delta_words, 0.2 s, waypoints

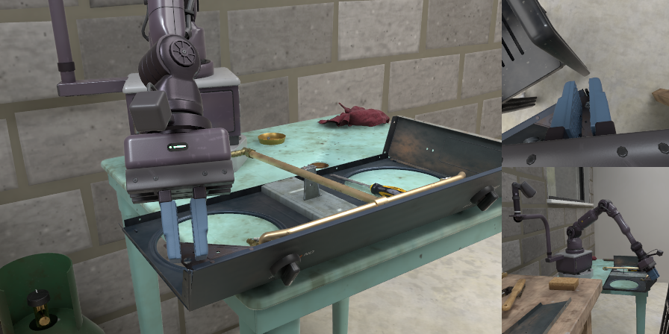R -67 209 399, 10 82 -56, -98 0 -17, 12. Camera 307, -1 32 95, 100 4 0

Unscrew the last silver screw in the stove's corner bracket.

R left 1 down 1 near 1 cw 9
